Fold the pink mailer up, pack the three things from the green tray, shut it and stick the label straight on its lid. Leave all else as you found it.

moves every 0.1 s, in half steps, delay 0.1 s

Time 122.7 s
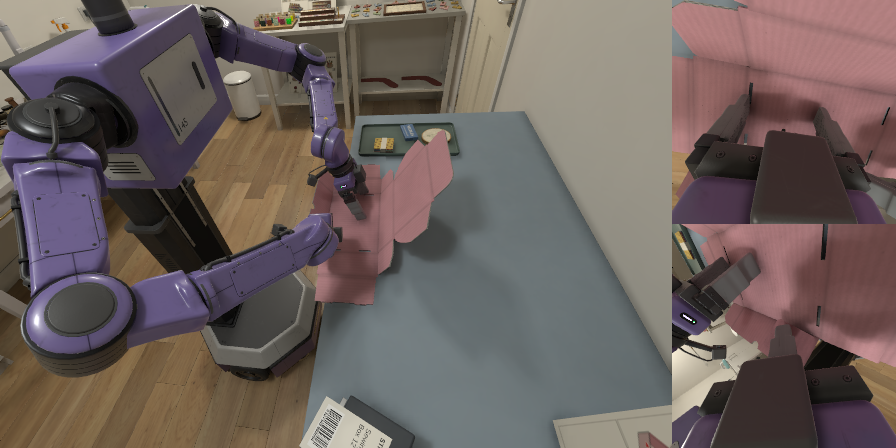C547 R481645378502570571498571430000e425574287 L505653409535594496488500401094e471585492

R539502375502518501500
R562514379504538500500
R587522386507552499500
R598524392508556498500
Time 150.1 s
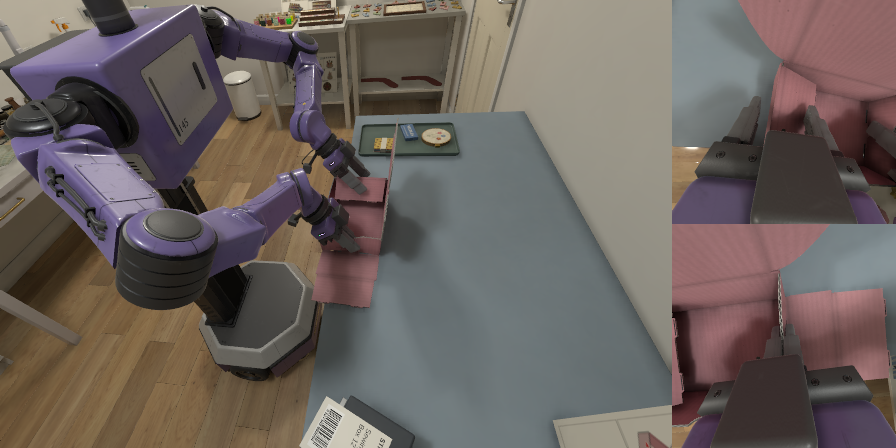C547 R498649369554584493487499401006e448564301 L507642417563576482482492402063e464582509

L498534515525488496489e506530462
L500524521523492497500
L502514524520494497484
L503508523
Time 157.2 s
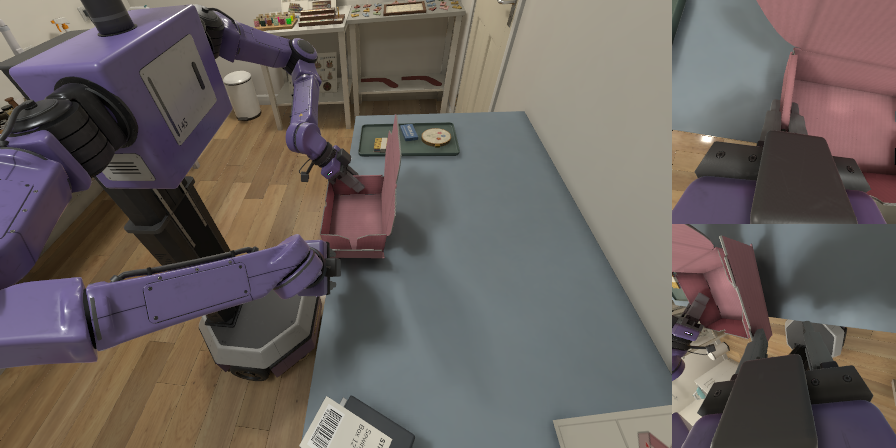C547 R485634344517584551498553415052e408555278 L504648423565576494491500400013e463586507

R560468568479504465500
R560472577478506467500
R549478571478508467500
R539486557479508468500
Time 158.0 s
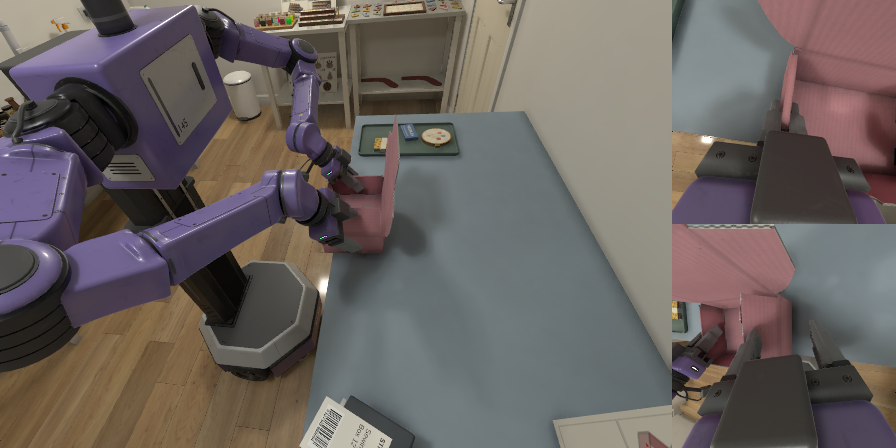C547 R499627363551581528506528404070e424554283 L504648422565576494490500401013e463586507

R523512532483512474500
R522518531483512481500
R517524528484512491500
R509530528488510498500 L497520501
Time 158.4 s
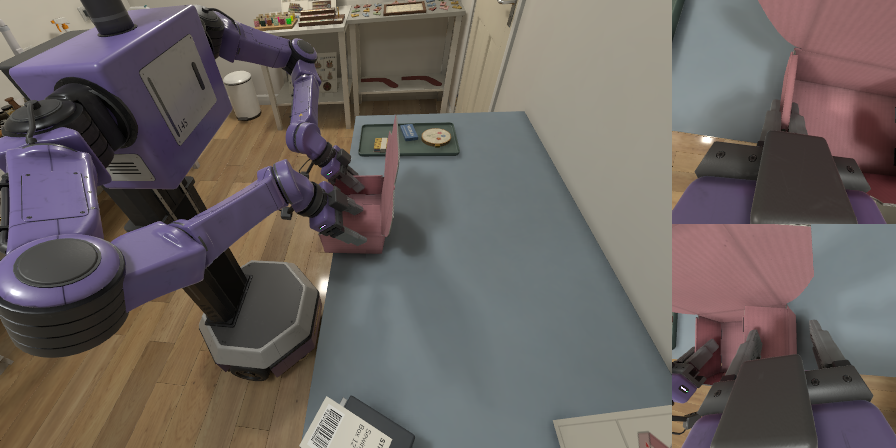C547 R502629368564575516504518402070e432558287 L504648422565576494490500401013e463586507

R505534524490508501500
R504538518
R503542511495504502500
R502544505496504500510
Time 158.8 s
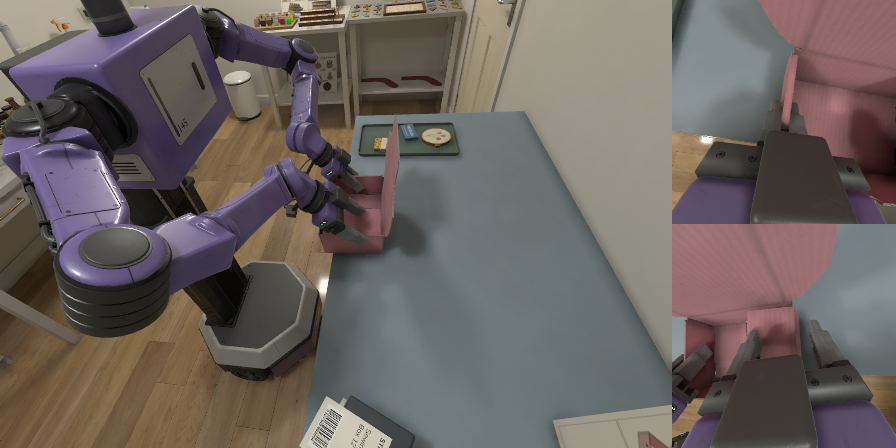C547 R503634371565576509499512401070e440561293 L504648422565576494490500401013e463586508

R501546510495504502500
R500548516492506502484
R500548516486508504500
R498546508480510503491
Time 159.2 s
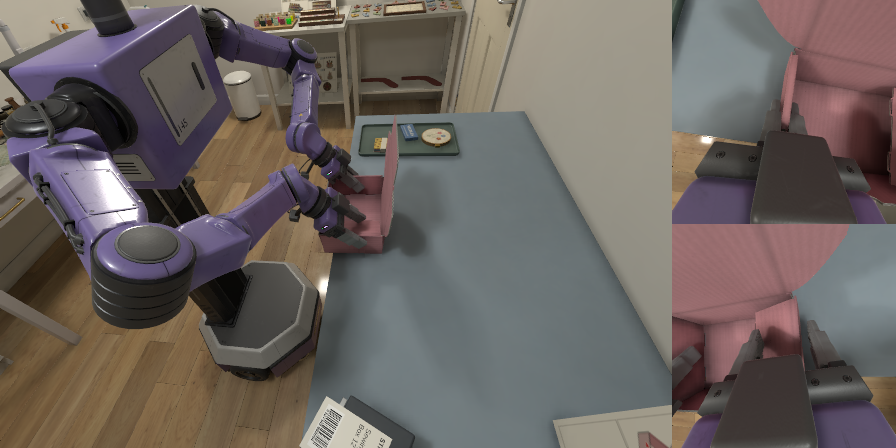C547 R503641373565576505496509400064e443565297 L504648422565576494490500401013e463586508

R498540496476512502500
R496534486473512503490e522526533
R497524480476508502500
R497520480482504504490 L497520498
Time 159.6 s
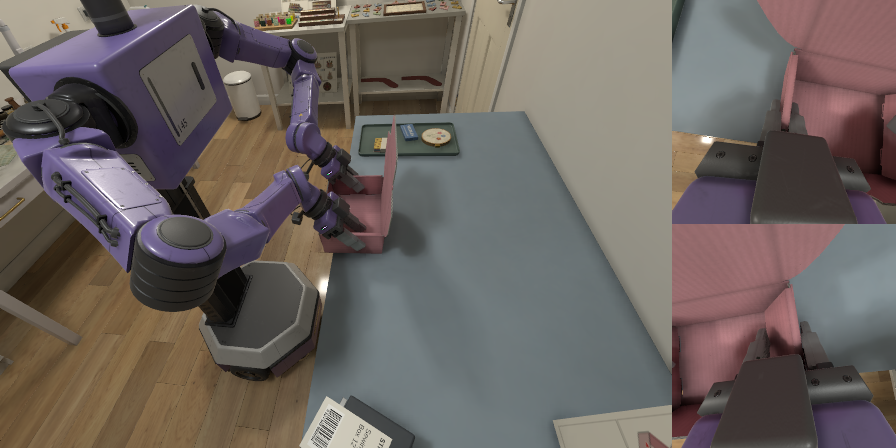C547 R502647372564576491490496401045e448569303 L504648422565576494490500401013e463586507

R500510479489502503484
R502508485495500502490 L497520498
R501506489497502501490 L497518498
R503506490496502502490 L497514498
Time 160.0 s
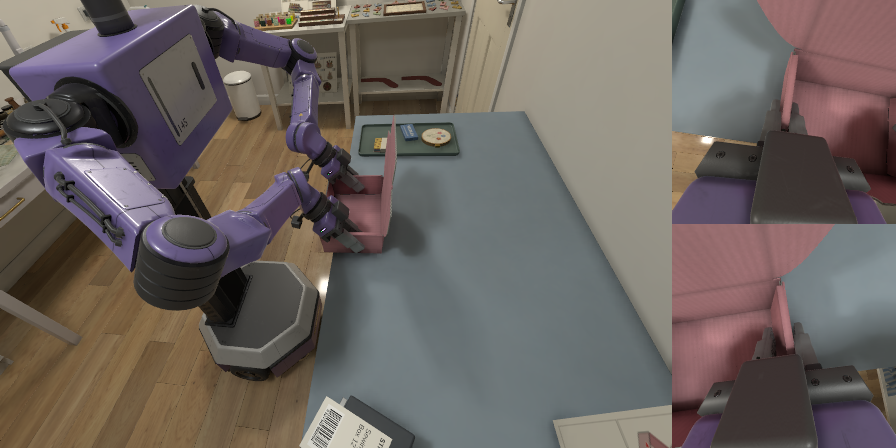C547 R501648370564576487490491401026e449570304 L504648423565576493490500401013e463586508

R504506493495502502490 L497512498
R505506496495502502490 L497510498
R504504500502502501492
R503504502509502500492 L498508496
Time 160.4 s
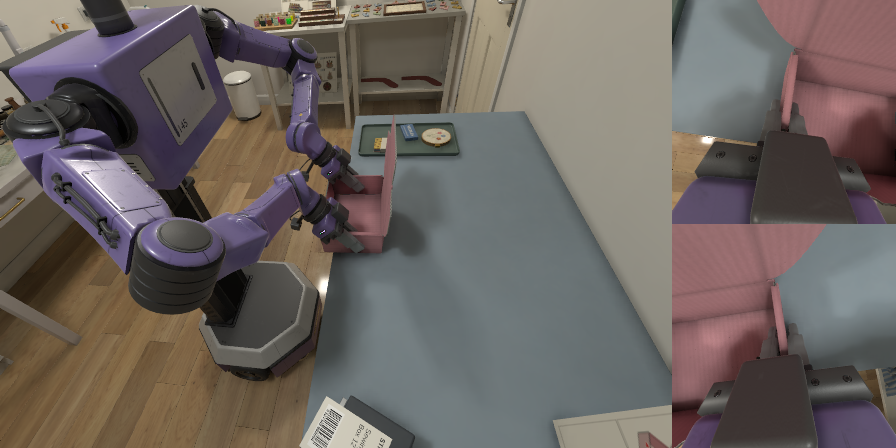C547 R501648368563576487490491401015e448570303 L504648423565576494490500401013e463586508

R504504505512502500493 L497508498
R503504502512502500493
R503504502507502499500
hold
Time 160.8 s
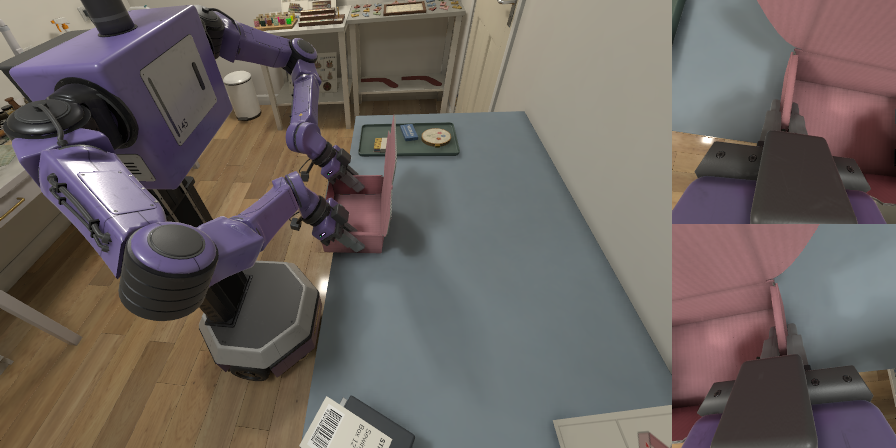C547 R501648369564576492490499401013e446569301 L504648423565576493490500401013e463586508

hold
hold
R503504499
L498508496
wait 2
L497508498 B501500499
B510500499
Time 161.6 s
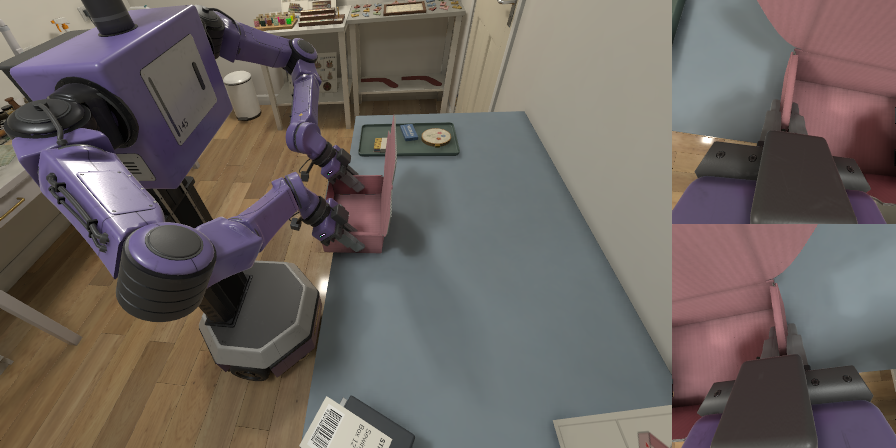C547 R501648369564576493490500401012e446569300 L504648423565576493490500401013e463586508

B525500500
B541500502
R515506497 B550500504
B549500504
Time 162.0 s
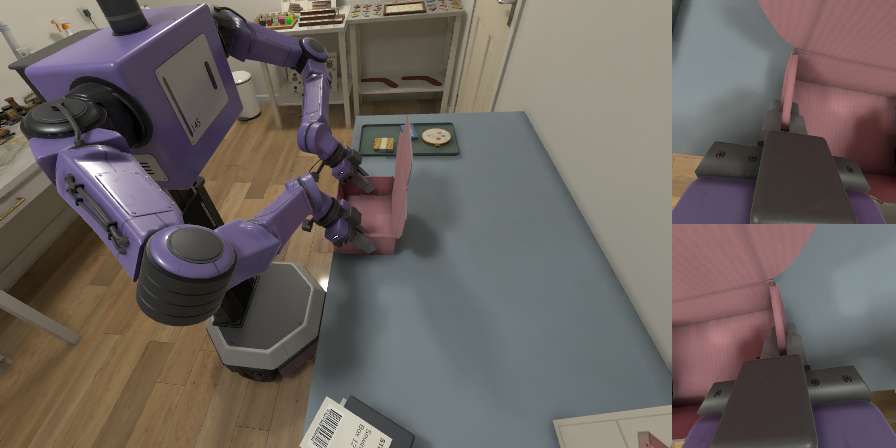C547 R511648367564576493489500401012e453569299 L515648421565576493489500401013e472586506

B539501503
B521501503
hold
hold
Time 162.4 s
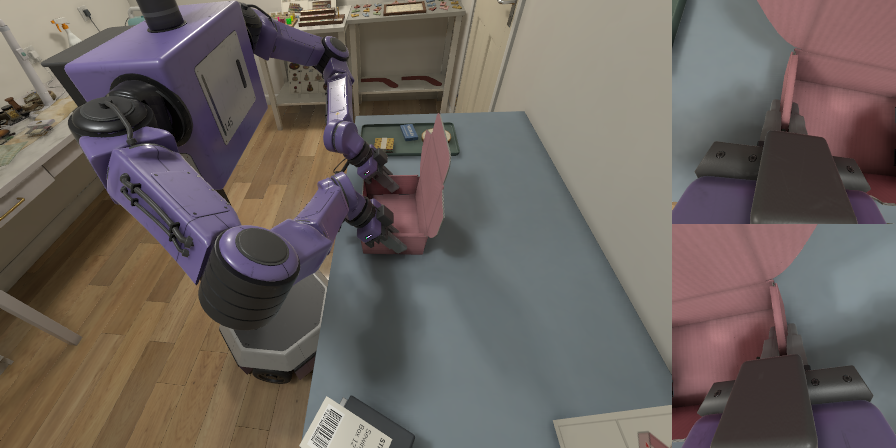C547 R526648366564576494490500400012e470569297 L529648420565576494490500400013e487586505

hold
hold
hold
hold
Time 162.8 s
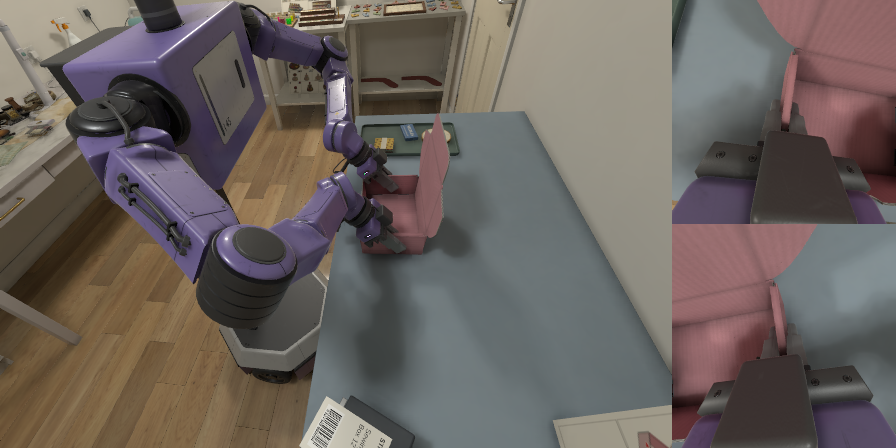C547 R526648366564576493490500400012e470569298 L528648420565576494490500400013e487586505

R512500500500500500507 L514500499500500500507 B500500500
R526500499 L528500500
R551500499 L554500498
R570500498500502500507 L572500499500502500507
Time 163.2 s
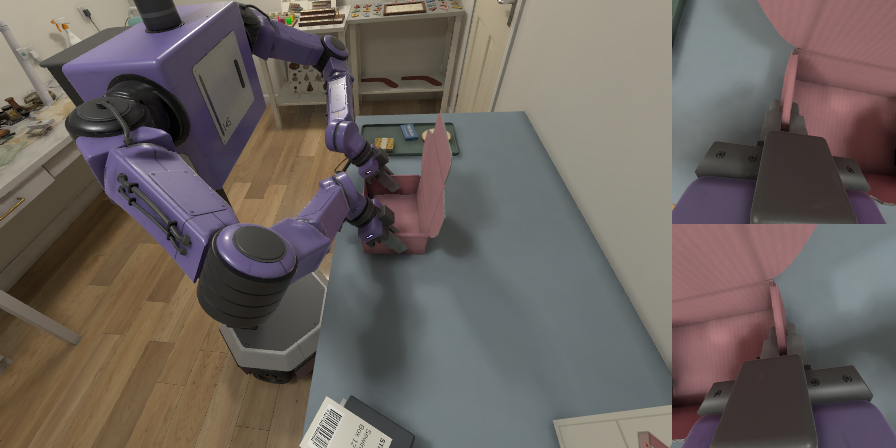C547 R528648366564576493490500400013e470569298 L530648420564576494490500401013e487585505

R581502500 L583500499
R581500500 L585500500e515488486
R570500498500502500500 L572500499
R553502500 L556502499
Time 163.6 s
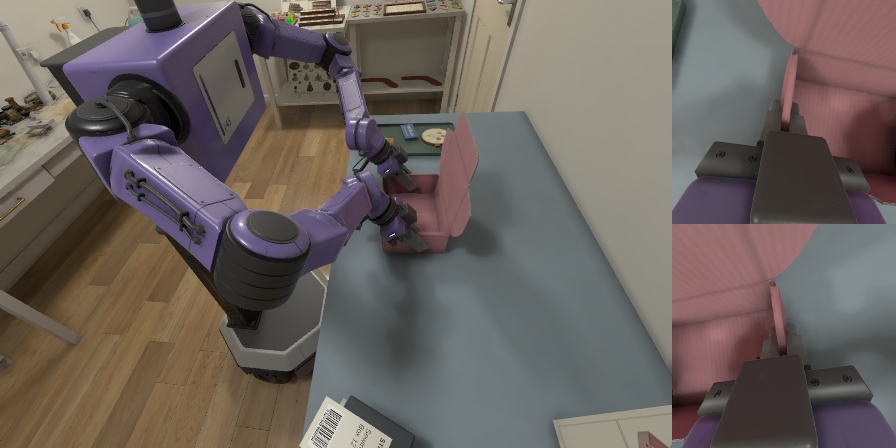C547 R540648366564577493489500401013e474567302 L543648420564576493489500401013e490583503

R531514499 L532514500
R513524501 L514528499
R504532500 L504536500
R503538499500500500507 L503542499500502500507
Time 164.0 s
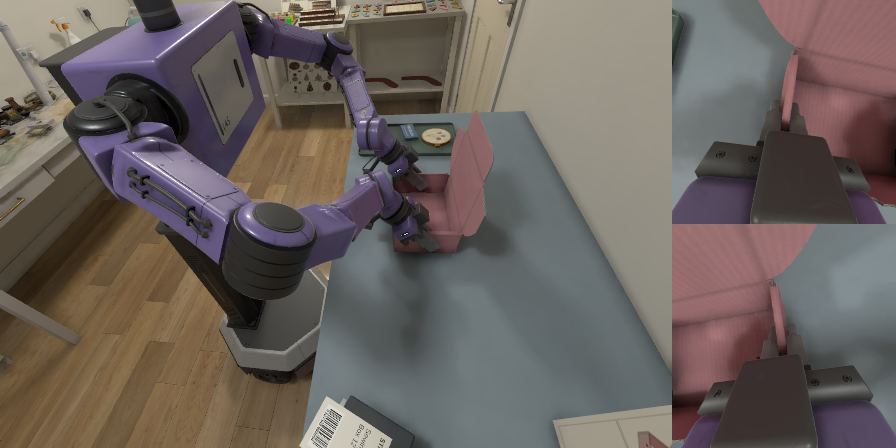C547 R545648366564576492489500401013e476567305 L548648420565576493489500401014e491582501

R503538499501502503507 L503538499
R503534499 L503532499499500502507
R503530499500500500507e496520502 L503530499499500502507
R503526499501500498510 L504528500500500500510
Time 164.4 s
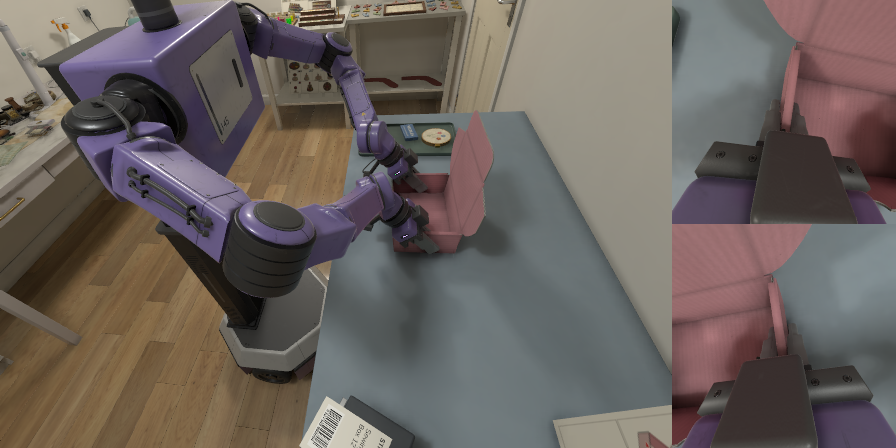C547 R545650366563577493489500401014e477568305 L548650420564576493489500401014e491583500

L504526500
R505522498
L506522501500500496500
R506520497498502495510 L506520501500500496510
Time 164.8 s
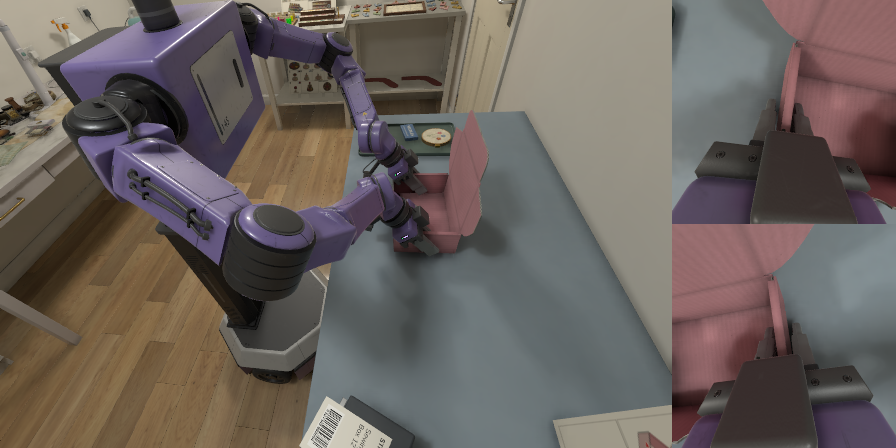C547 R545651366562578494489501401024e476568305 L548651420563578493488500401024e491583500

R506508497 L506508501
R502492497497502494512 L506492501501500494512
R489466499 L502466501500500496500e498494512
R474442501498502495500 L496442500
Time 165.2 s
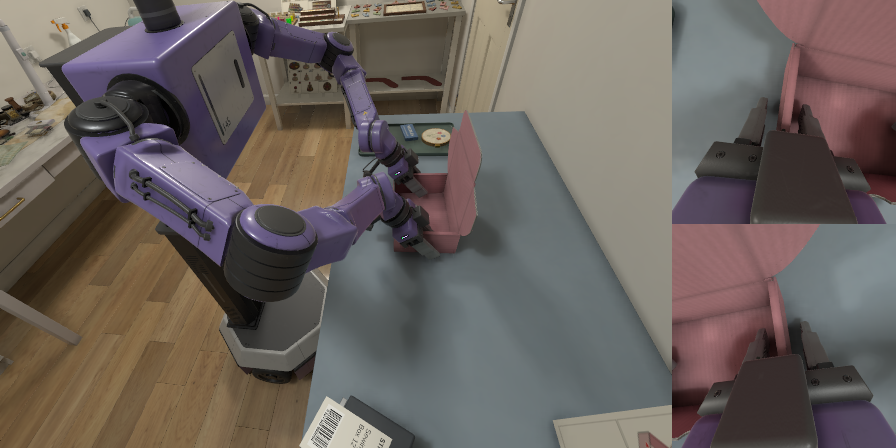C547 R545650366562578493489500401046e476568305 L548650420562578493488500401046e491582500

R472442505 L492444498
R478464502 L491464500
hold
hold
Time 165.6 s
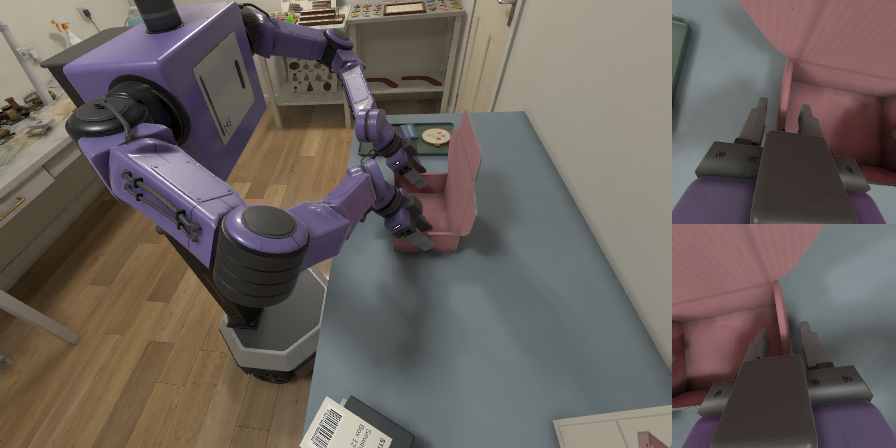C547 R541642367564577493488500401046e474565301 L547642420564577492488500401046e491580503

hold
hold
hold
R497500501
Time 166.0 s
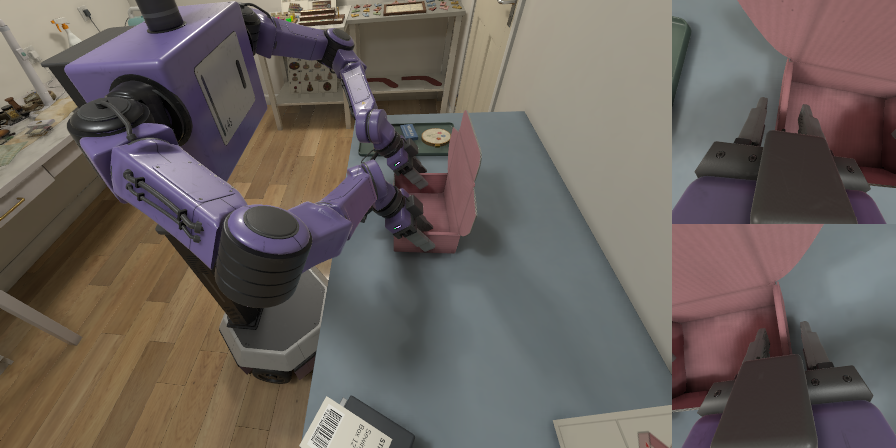C547 R541642367564577493488500401046e474565301 L547642420564577492488500401046e491580503

R497500501 L499500502
hold
R497500501
L497500501
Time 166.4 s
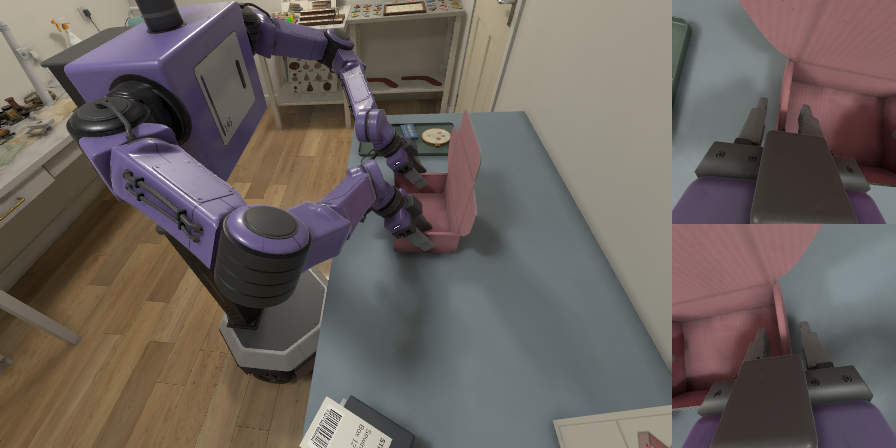C547 R541642367564577493488500401046e474565301 L547642420564577492488500401046e491580503

hold
hold
hold
R484468505 L482468504
R469438503496494502500 L465436510502502504540
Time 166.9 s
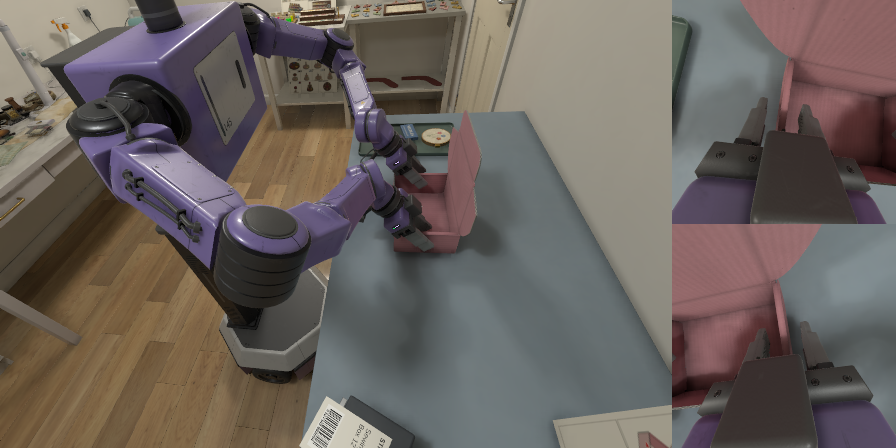C547 R541642367564577493488500401046e474565301 L547642420564577492488500401046e491580503

R459418491491474511500 L452410532510516524540e489448549
R457422474484450521500e451438440 L452408560518532542527e481430563
R459432459477430528500e436436434 L468430590524550550500e465428579
R461438451475422532500e428442436 L486458609525560546500e453436579
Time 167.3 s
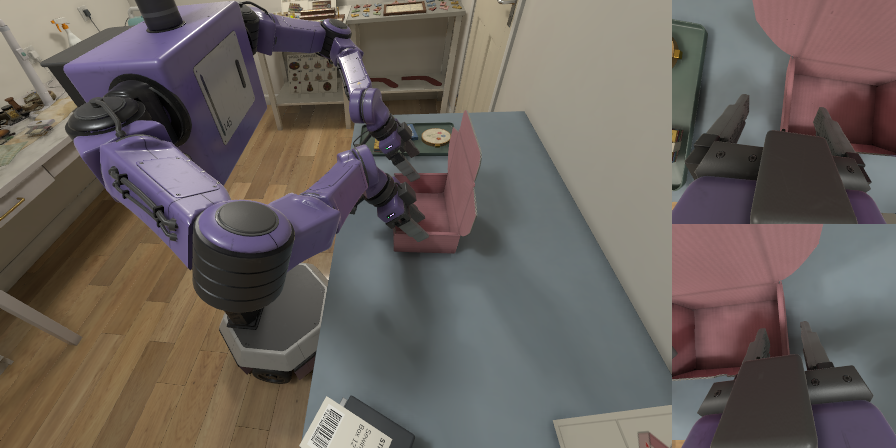C547 R535632366561579496499496400046e471558296 L541631424556583492481503402094e490573509

R461446439476418530500 L507488626523566536500e441456577
R459452426480416528500 L519504637521568528500e436472569
R456460415483414525500 L525516643519570522500
R454464410483414525500 L524520645519568520500
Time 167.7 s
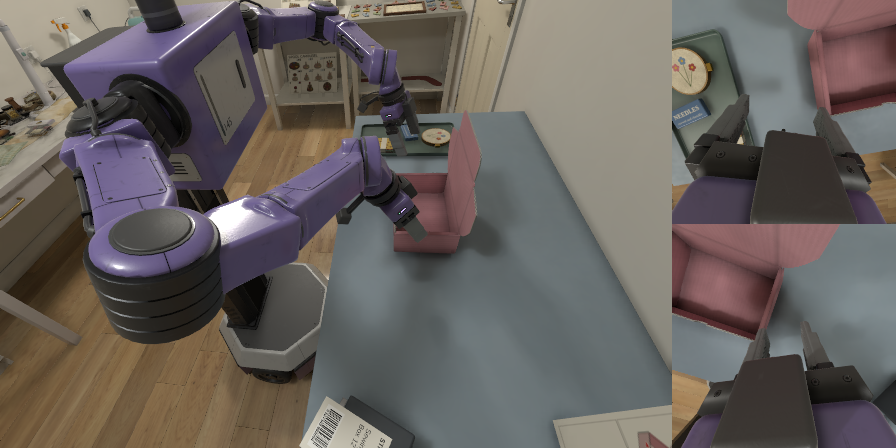C547 R529623356545589509544486411046e458549285 L540626443532594489447508415094e481565522

R454464407483414525500 L526520645520568518500
R455466413484418523500 L526520645520570518500
R468474438490440517500 L526520648521570519500e480494514
R482486467 L526520648520570521500e493500505
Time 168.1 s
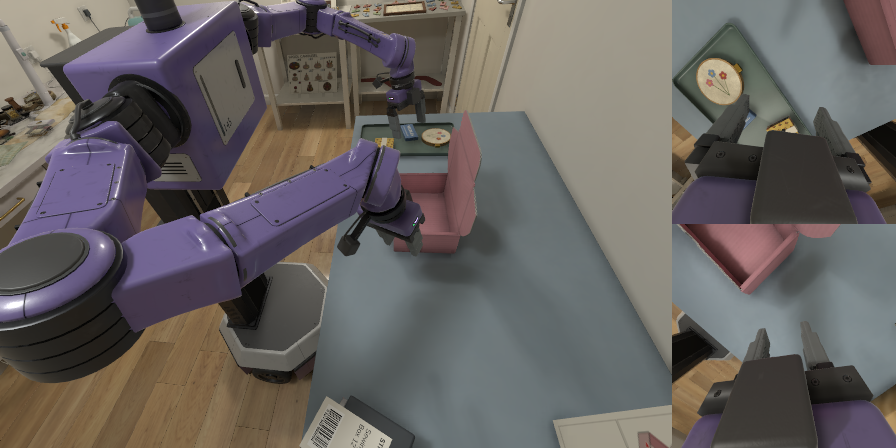C547 R521617341526595517581488443046e444547279 L544630467517598490418508443094e474562528

R495496488497488505500 L526520648520570521500e501506498
L526520641520566518500e505506496
L519514600514548512500
L509508553
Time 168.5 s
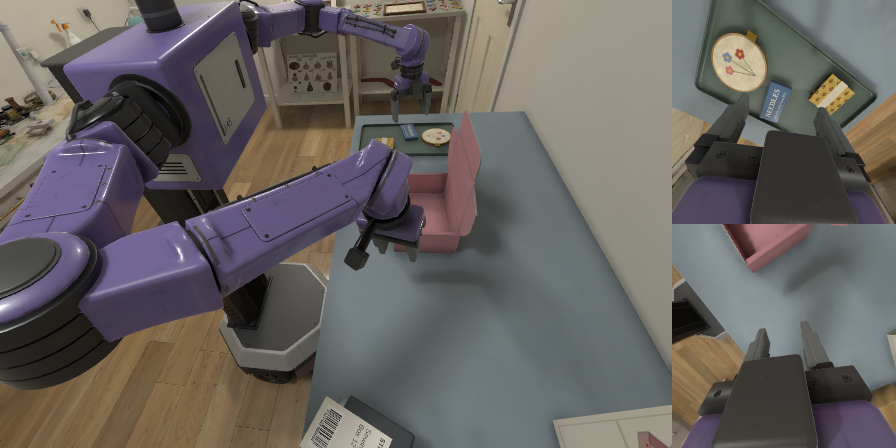C547 R519615337519596519589491456046e442547278 L549633491503600497402502480094e473562529

R498500499 L502502517
hold
hold
hold
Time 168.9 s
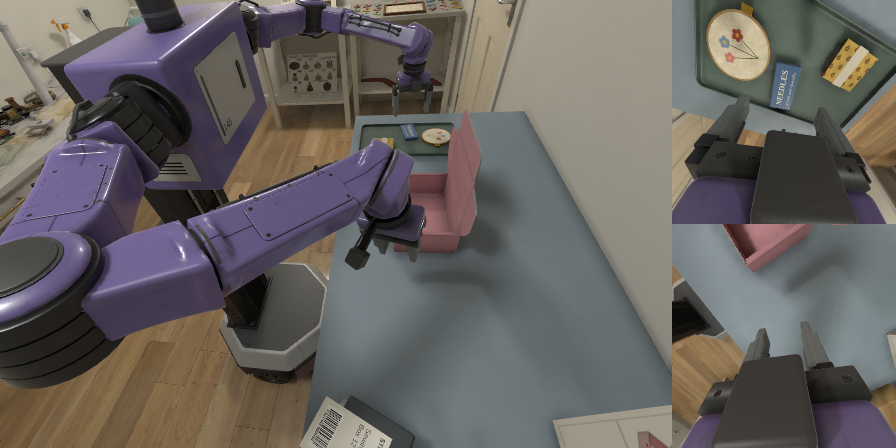C547 R519615337519596518589491456046e442547278 L550634498500600500400500491094e473563528

hold
hold
hold
hold
hold
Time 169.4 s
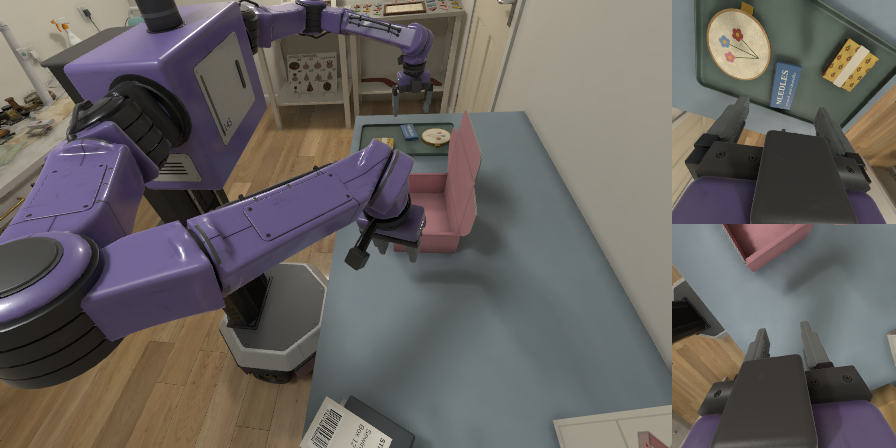C547 R519615337519596518589491456046e442547278 L550634498500600500400500491094e473563528

R501500498 L503500499
hold
hold
hold
hold
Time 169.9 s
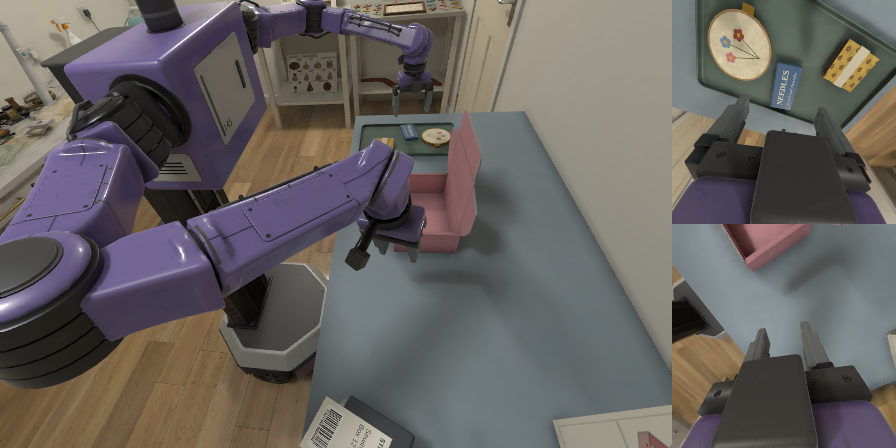C547 R519615337519596518589491456046e442547278 L550634498500600500400500491094e474563528

R500500500 L499522502500502500467
L501546503
L502566505502504501500
L502570505
L500566504
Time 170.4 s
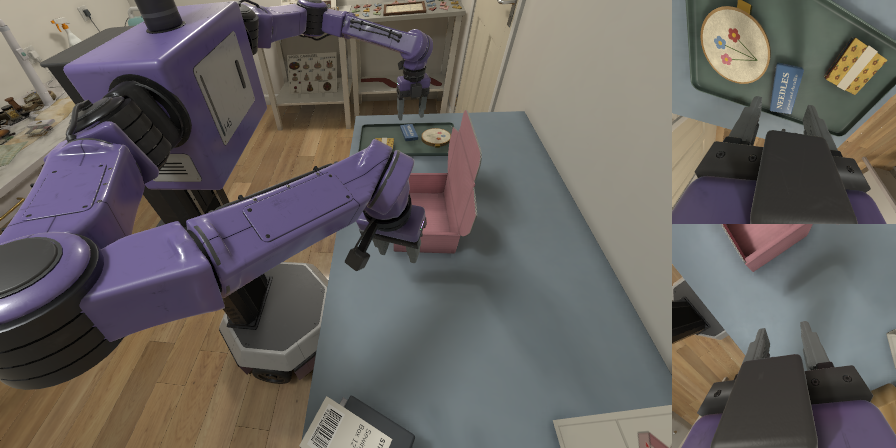C547 R519615337519596518589491456046e442547278 L550639498500600500400500492061e475564527

L501558503
L500548500
R500500500 L500538500
L500524500
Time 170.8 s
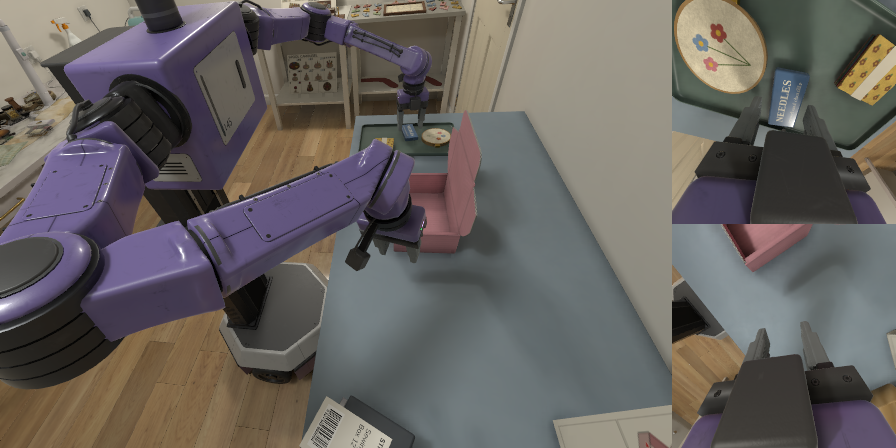C547 R519615337519596518589491456046e442547278 L551650499499600500400499493061e476567525

L500514500e497512498
hold
hold
hold
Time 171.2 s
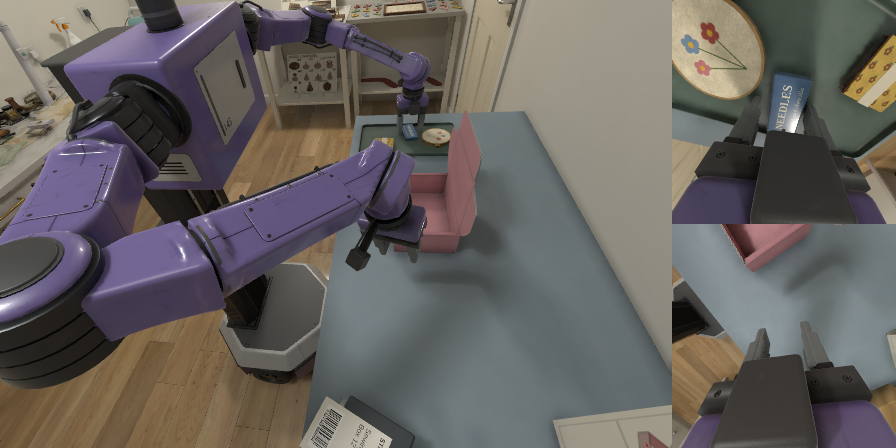C547 R519615337519596518589491456046e442547278 L551653499500600500400500493061e476569525

hold
L500500500500502500460
L500500500500502500460
L500500500500500500460
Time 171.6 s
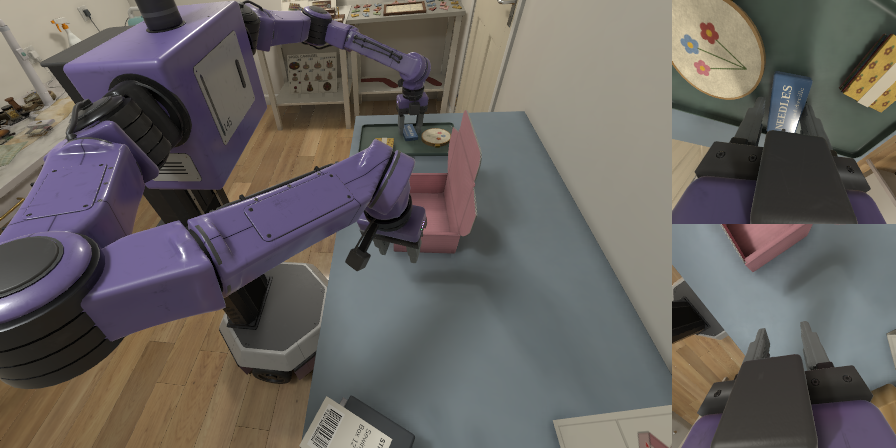C547 R519615337519596518589491456046e442547278 L551653499500600501400500493044e476569525

L500500500500500500490
L500500500500500500490
L500500500500500500490
L500498500
L500488500
L500474500
L500446500
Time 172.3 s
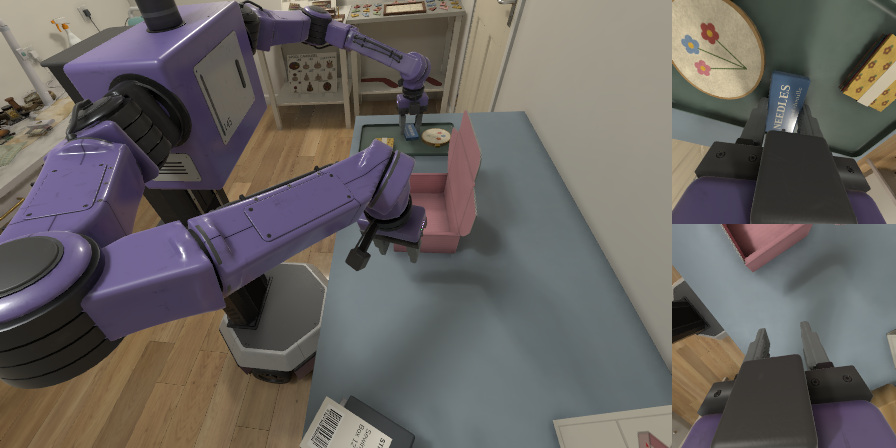C547 R519615337519596518589491456046e442547278 L551652499500600501400500493044e476569525

L498428499
L498438499
hold
hold
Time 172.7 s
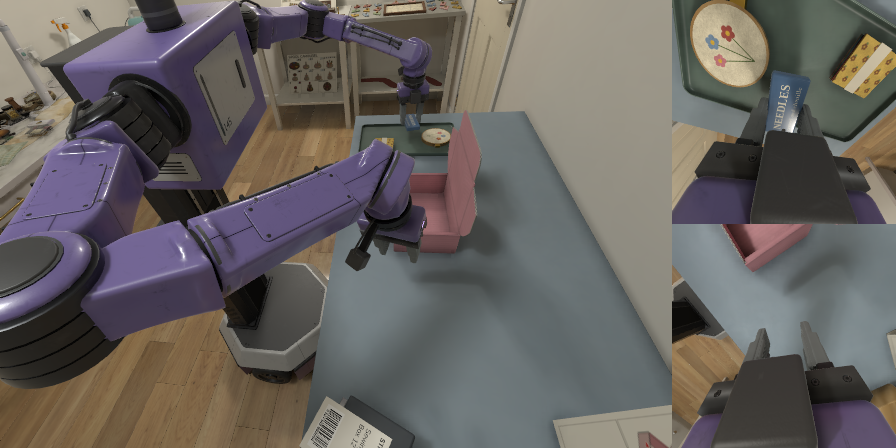C547 R519615337519596518589491456046e442547278 L550642499500600500400500493044e475565527

L502498501
hold
hold
L492480454500506500500
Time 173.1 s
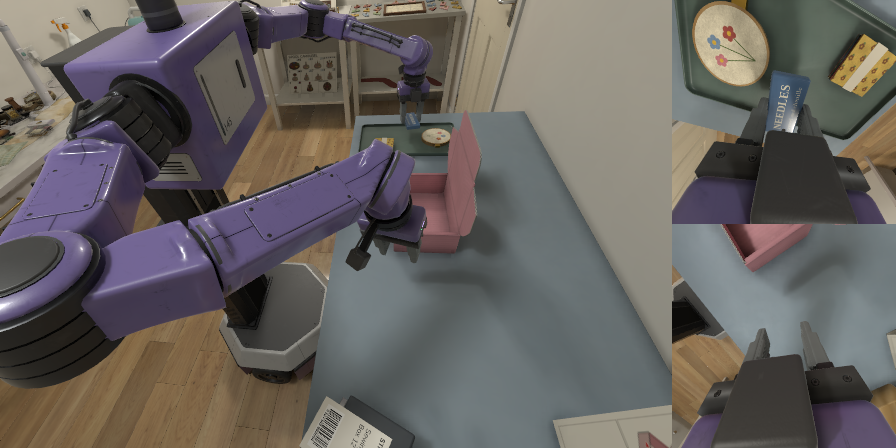C547 R519615337519596518589491456046e442547278 L551642499500600500400500493044e475565527

L483460408500510500500e511496493
L477444365500516500500e523496483
L473442354500516500500e532496477
L473450349500516500500e542496466
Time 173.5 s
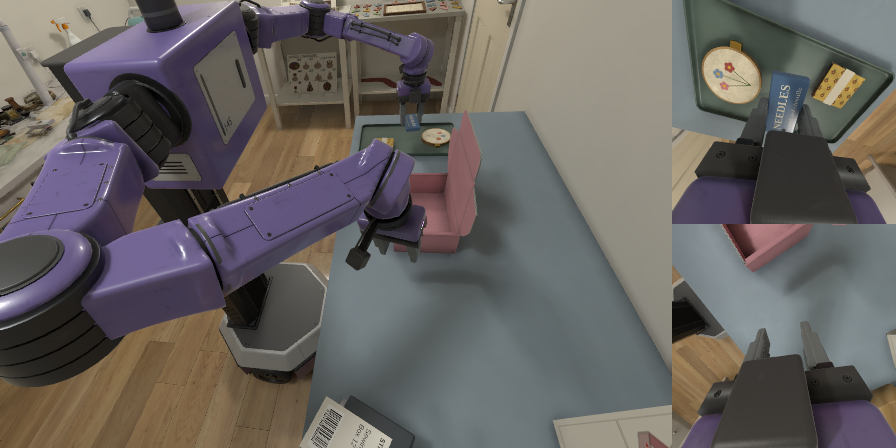C547 R519615337519596518589491456046e442547278 L548636485500600501400500499044e476564526

L473462349499514502500e550498457
L472476346499514502500e557504445
L473486345499512502500e559506437
L475490341500510500500e564506424
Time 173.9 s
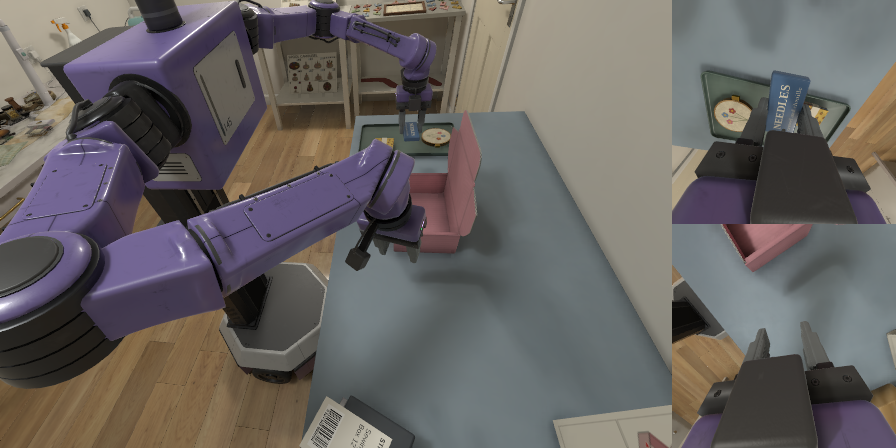C547 R519615337519596518589491456046e442547278 L544630460500600501400500507044e484564520

L479492341500508500500e562510415
L485494340
L491496341
L494496340e554504381
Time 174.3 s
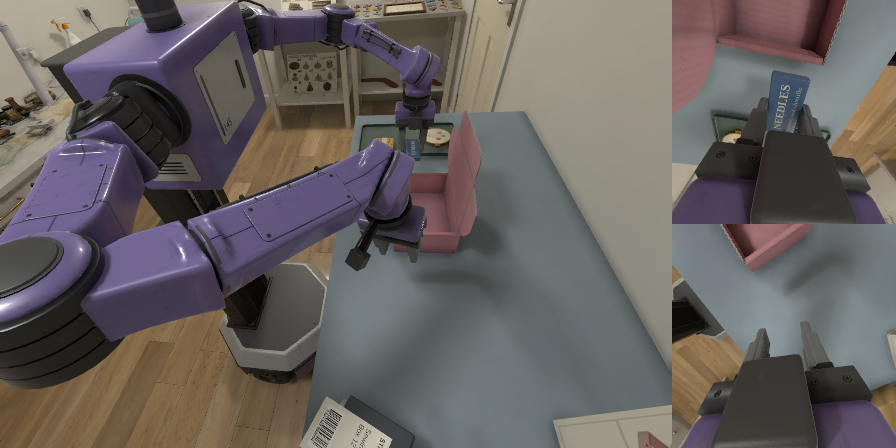C547 R519615337519596518589491456046e442547278 L540629434499600501401499511044e494565506

L496498341498500499500e546504374
L497496340e536506367
L498500340e526506361
L503514345e514510354
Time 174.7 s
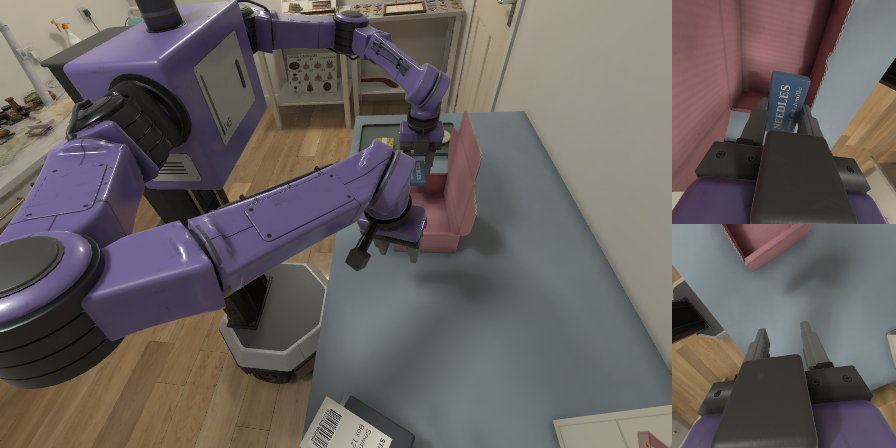C547 R519615337519596518589491456046e442547278 L540628407499600501401499512044e503565485

L507536357e498520357
L510560400e489532390
L510578446e485540434
L509590484e484544468
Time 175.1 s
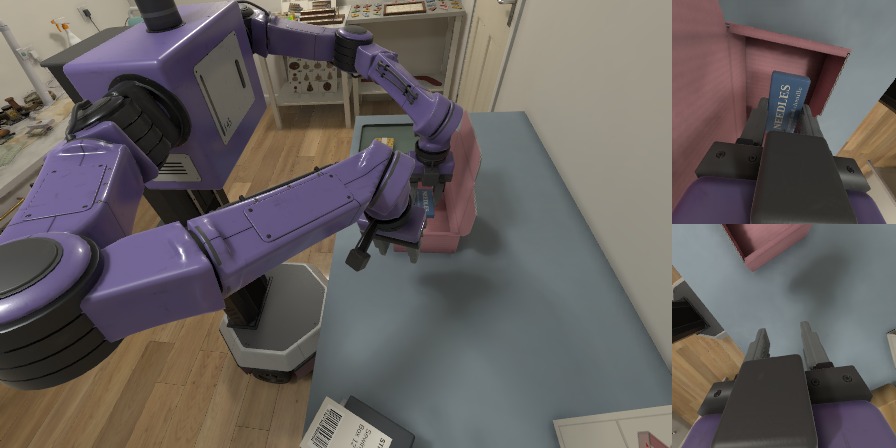C547 R519615337519596518589491456046e442547278 L540634386499600501401499512044e504568461

L509592500e484544479
L507580504
L505564503
L502546501
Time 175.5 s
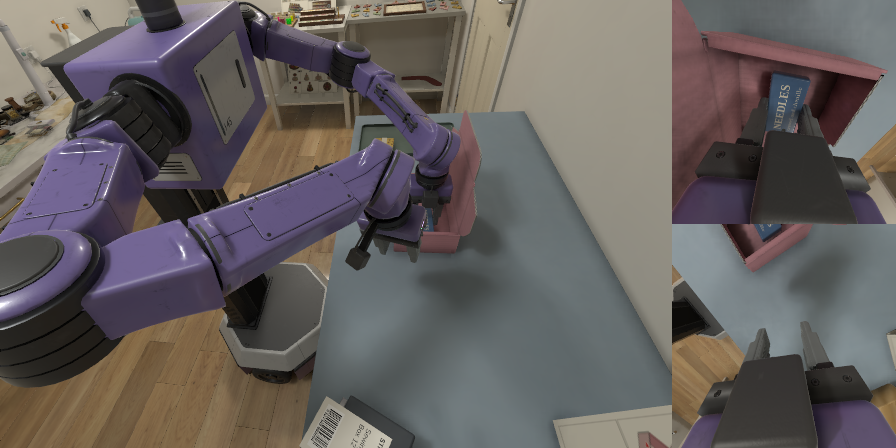C547 R519615337519596518589491456046e442547278 L542648385499600501401499511044e501575456

L501532503
hold
hold
hold
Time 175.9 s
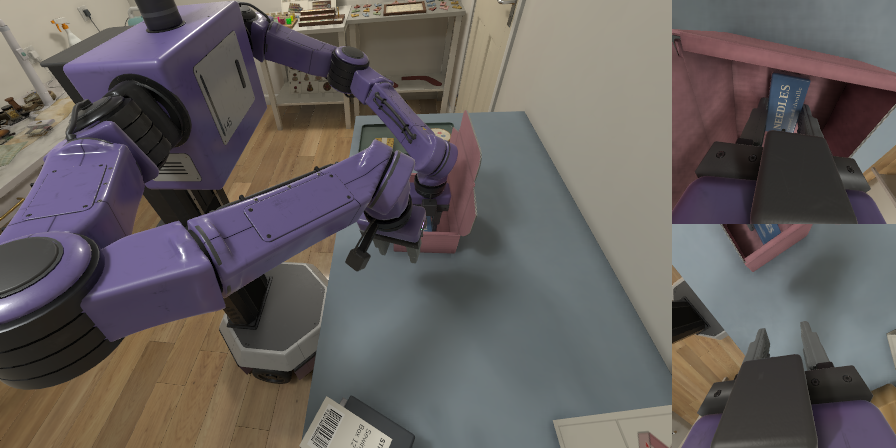C547 R519615337519596518589491456046e442547278 L542653385500600500401500511044e500577454

hold
L500502500500500500517
hold
hold
hold
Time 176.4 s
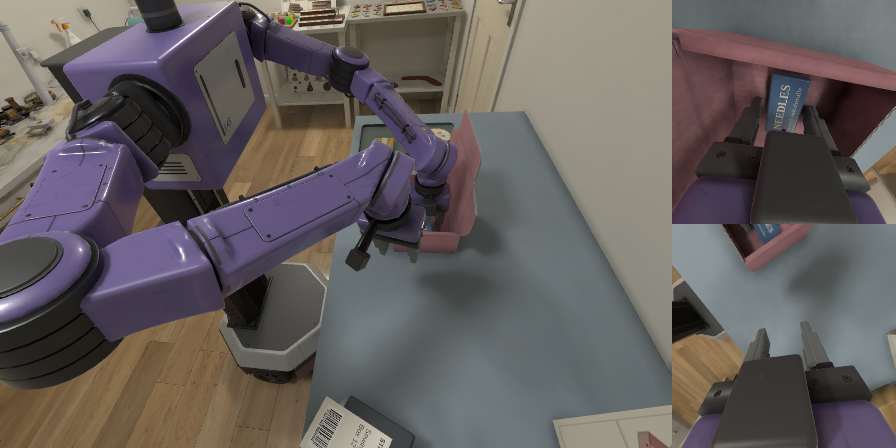C547 R519615337519596518589491456046e442547278 L542654385500600501401500511061e500577454

L500498500
L500488500
L500472500
L499444502e511480518
L497420501e514466524
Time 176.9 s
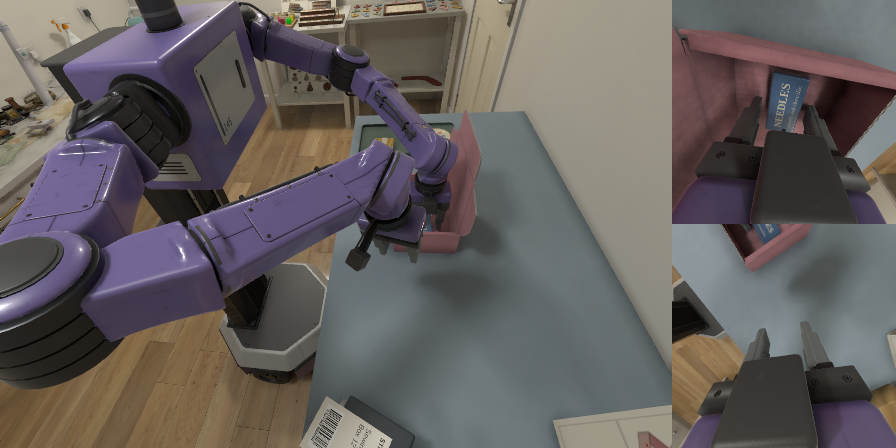C547 R519615337519596518589491456046e442547278 L542651385500600500401500512061e500577455

L496402500e515458527
L492398507500500500509e517456526
L486406538
L481422579
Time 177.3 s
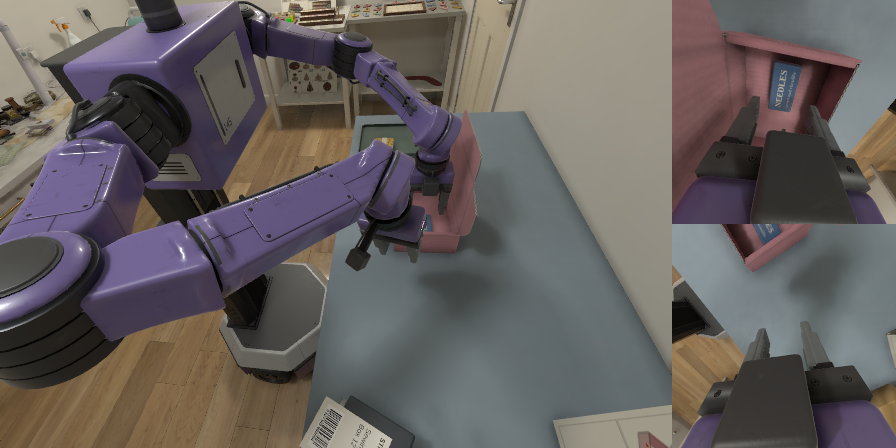C547 R519615337519596518589491456046e442547278 L541636385500600500401500511070e503571459

L487450617e505474625
L493476638e492486636
L500496647e481496632
L503502649e470502626
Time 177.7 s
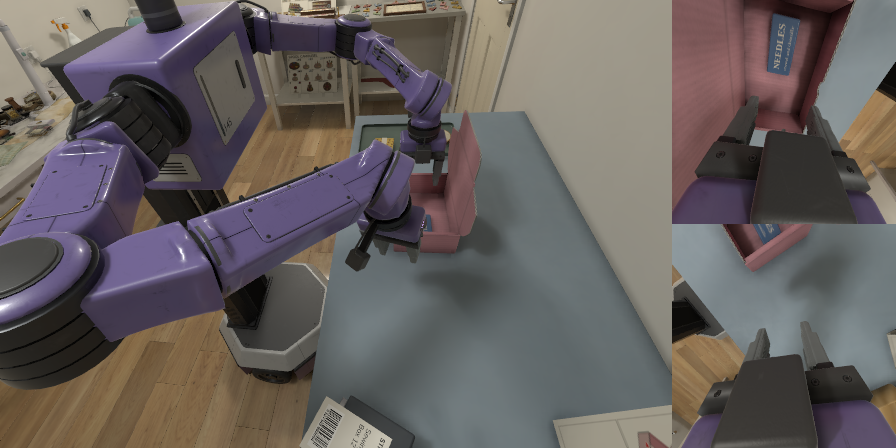C547 R519615337519596518589491456046e442547278 L539628403501600500401501512070e504566477

L504504647e462502621
L505504650e455496617
L505506650e450494609
L502506651501500503524e440496606
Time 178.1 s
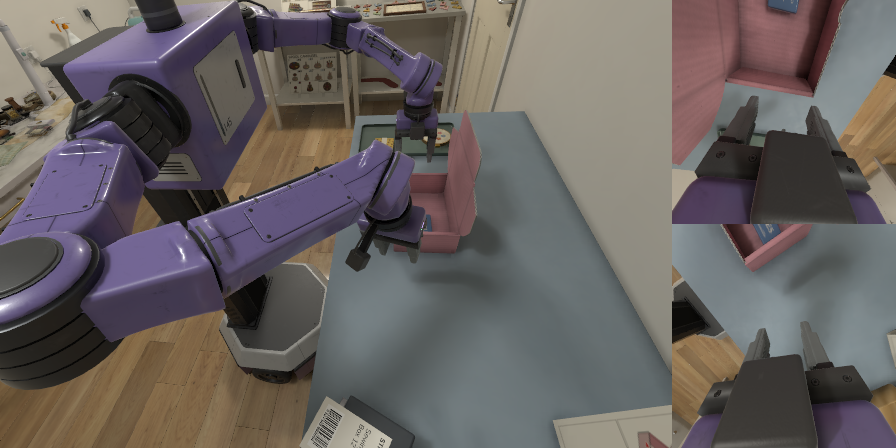C547 R519615337519596518589491456046e442547278 L540628427501600500401501512070e499566497

L483510651501502503500e428496607
L464514654502504501500e413496609
L449520655502506501500
L444520657502506501500
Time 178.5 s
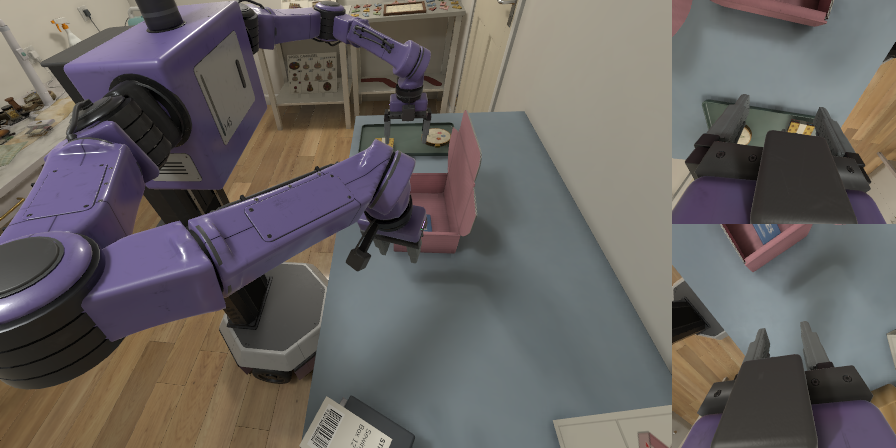C547 R519615337519596518589491456046e442547278 L537630452500600500401500513094e488565515

L442520656502508501500
L444520648
L459514605502506501500
L476508558
